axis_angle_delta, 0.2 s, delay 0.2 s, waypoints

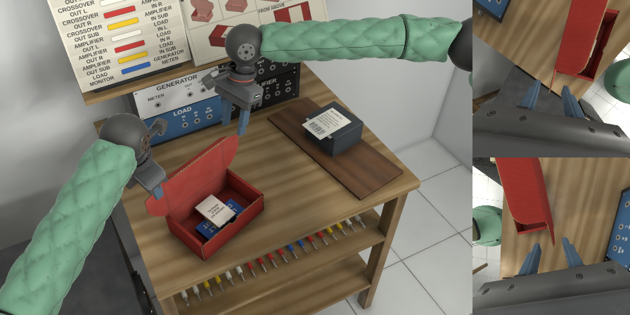R 847 -181 200, -1 26 -97, 100 3 0, 42. L 838 79 203, 19 -18 -97, -98 -4 -18, 42. Base. Camera 211 363 968, 52 -45 -73, -69 -72 -6

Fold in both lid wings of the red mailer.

right position: 0.1 0.0 -0.1; rotation: -0.11 -0.96 -0.27 0.3
left position: 0.4 0.4 -0.5; rotation: -0.39 0.91 -0.12 11.3
base: 0.0 0.0 0.1
